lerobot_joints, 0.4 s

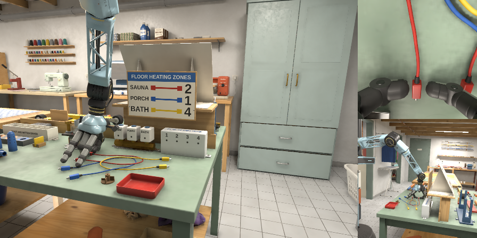R joints -5 77 31 78 -34 37 -160, 719 361 5, -11 17 -98, -92 -40 4, 22, tips 0 -23 157, 30 124 157, 0 22 160, -30 123 158. Torso joints 697. Camera 189 -426 334, 82 54 -20, 55 -84 1
{"j1.pos": -5.2, "j2.pos": 77.1, "j3.pos": 31.1, "j4.pos": 77.7, "j5.pos": -33.8, "j6.pos": 36.7, "j7.pos": -160.0, "grip.pos": 14, "thumb_x.pos": 0.0, "thumb_y.pos": -23.4, "thumb_z.pos": 157.3, "index_x.pos": 30.3, "index_y.pos": 124.5, "index_z.pos": 157.2, "middle_x.pos": 0.0, "middle_y.pos": 21.8, "middle_z.pos": 159.9, "ring_x.pos": -30.3, "ring_y.pos": 123.2, "ring_z.pos": 158.4, "t1.pos": 696.8}

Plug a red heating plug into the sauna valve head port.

{"j1.pos": -5.3, "j2.pos": 77.2, "j3.pos": 30.9, "j4.pos": 78.0, "j5.pos": -34.0, "j6.pos": 36.0, "j7.pos": -159.8, "grip.pos": 9, "thumb_x.pos": 0.0, "thumb_y.pos": -19.3, "thumb_z.pos": 158.2, "index_x.pos": 30.3, "index_y.pos": 124.9, "index_z.pos": 156.5, "middle_x.pos": 0.0, "middle_y.pos": 16.8, "middle_z.pos": 159.9, "ring_x.pos": -30.3, "ring_y.pos": 124.9, "ring_z.pos": 156.5, "t1.pos": 696.4}
